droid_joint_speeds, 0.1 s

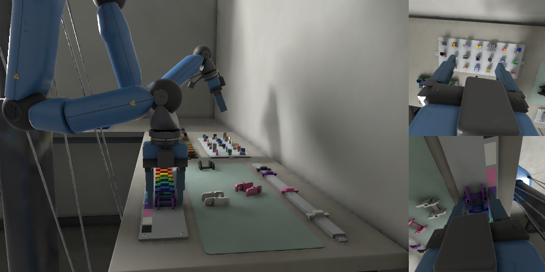R joints 9 -19 123 0 -103 74, 311 -252 23, 0 0 -100, -99 -12 0, 56. L joints 23 8 122 0 -105 -23, 492 391 182, 39 16 -91, 3 -99 -16, 94. Torso joints 761. Base. Camera 368 -916 278, 4 98 -17, 100 -4 2

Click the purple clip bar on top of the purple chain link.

[-0.22, 0.20, 0.15, 0.00, -0.35, 0.05, 0.72, 0.00, 0.00, -0.01, 0.00, 0.00, 0.00, 0.00, 0.000, 0.000, 0.000, 0.00]
